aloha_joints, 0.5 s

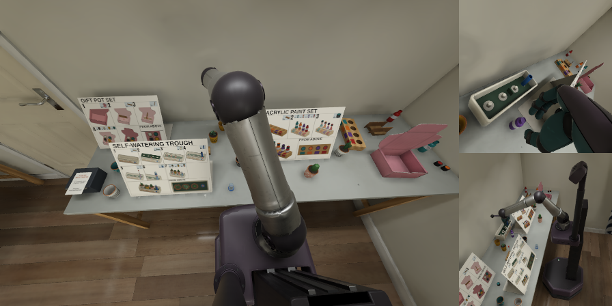R joints -32 40 -19 76 -28 66 99, 620 78 1053, 0 -2 -100, 34 -94 2, 24, tips 15 27 124, 23 66 125, 6 66 125, -10 40 66, -21 39 59. Torso joints 716. Base. Camera 13 150 1589, 54 -4 -84, -6 -100 0
[-0.556, 0.693, -0.334, 1.332, -0.496, 1.156, 1.726, 0.25, 0.015, 0.027, 0.124, 0.023, 0.066, 0.125, 0.006, 0.066, 0.125, -0.010, 0.040, 0.066, -0.021, 0.039, 0.059, 0.716, 0.000, 0.000, 0.000]

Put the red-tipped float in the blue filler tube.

[-0.780, 0.767, -0.276, 1.322, -0.465, 1.259, 1.973, 0.25, 0.015, 0.027, 0.124, 0.023, 0.067, 0.125, 0.006, 0.067, 0.125, -0.010, 0.040, 0.066, -0.022, 0.039, 0.059, 0.716, 0.000, 0.000, 0.000]
